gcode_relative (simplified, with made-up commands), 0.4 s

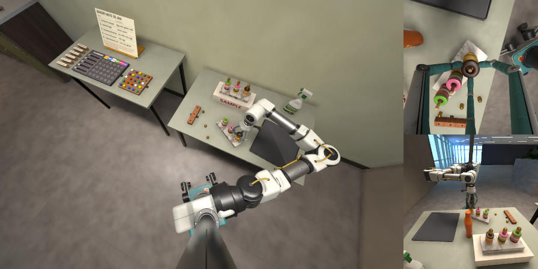R 388 -386 136, 0 1 -100, -42 91 0, 39, tips 0 -27 199, 22 13 199, -22 12 199. Base. Camera 128 -27 1039, 35 -10 -93, -29 -96 0

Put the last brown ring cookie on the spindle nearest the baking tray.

G91 G1 X0.1 Y-0.7 Z-13.6 A0.0 B0.0 C0.0 S24.1
M100 (index) 0.2 -1.4 -0.8
